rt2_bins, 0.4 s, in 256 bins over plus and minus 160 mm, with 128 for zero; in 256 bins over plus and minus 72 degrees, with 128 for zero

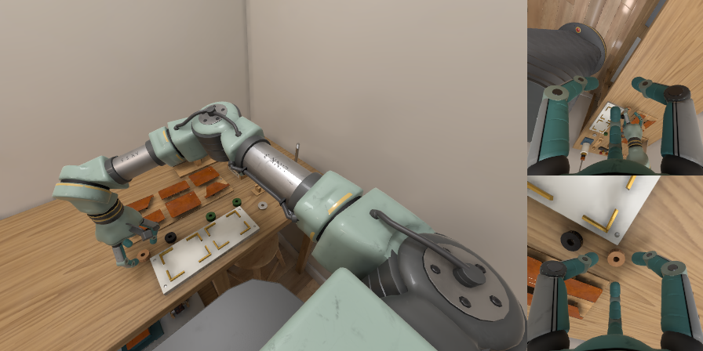R 513 45 49, 0 0 -100, 0 100 0, 56, tips 0 -36 147, 31 18 147, -31 18 147. L 278 283 302, 0 0 -100, 50 87 0, 55, tips 0 36 146, 31 -18 146, -31 -17 146. Base. Head -39 42. Camera 91 -50 556, 58 -47 -67, -63 -78 0

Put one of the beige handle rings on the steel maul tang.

0 128 129 123 128 128 128 170 128 132 128 124 127 128 132 127 128 128 128 128 128 128 128 156 128 128 128 128 128 128 128 128 128 128 128 128 128 128
